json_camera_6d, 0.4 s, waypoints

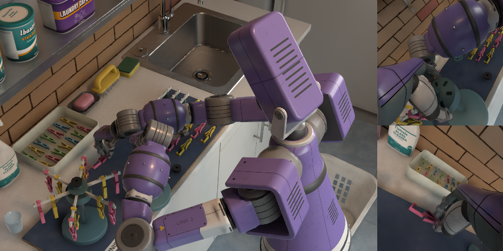R -278 96 1962, -1 73 68, -79 -43 45, 7, tips 15 35 124, 24 58 125, 6 57 125, -10 40 60. L -123 101 1744, 0 73 68, 51 59 -63, 65, tips 15 -8 125, 25 -88 125, 6 -89 126, -10 -43 56. Base. Camera 1477, 1 -73 -68
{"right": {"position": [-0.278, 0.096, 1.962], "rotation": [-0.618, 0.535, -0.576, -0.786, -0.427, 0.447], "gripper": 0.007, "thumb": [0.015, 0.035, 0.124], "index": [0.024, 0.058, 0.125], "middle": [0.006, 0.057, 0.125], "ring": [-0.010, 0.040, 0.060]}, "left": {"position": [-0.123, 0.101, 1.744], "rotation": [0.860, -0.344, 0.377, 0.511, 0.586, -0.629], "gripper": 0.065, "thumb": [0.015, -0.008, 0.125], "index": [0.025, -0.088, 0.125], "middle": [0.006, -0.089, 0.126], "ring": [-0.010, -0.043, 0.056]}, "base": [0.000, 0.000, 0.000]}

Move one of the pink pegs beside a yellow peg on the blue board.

{"right": {"position": [-0.277, 0.093, 1.959], "rotation": [-0.618, 0.536, -0.576, -0.786, -0.426, 0.447], "gripper": 0.000, "thumb": [0.016, 0.049, 0.119], "index": [0.023, 0.052, 0.123], "middle": [0.006, 0.051, 0.122], "ring": [-0.010, 0.042, 0.056]}, "left": {"position": [-0.123, 0.098, 1.741], "rotation": [0.860, -0.344, 0.378, 0.511, 0.588, -0.627], "gripper": 0.051, "thumb": [0.019, -0.056, 0.111], "index": [0.022, -0.062, 0.122], "middle": [0.006, -0.063, 0.120], "ring": [-0.010, -0.043, 0.055]}, "base": [0.000, 0.000, 0.000]}
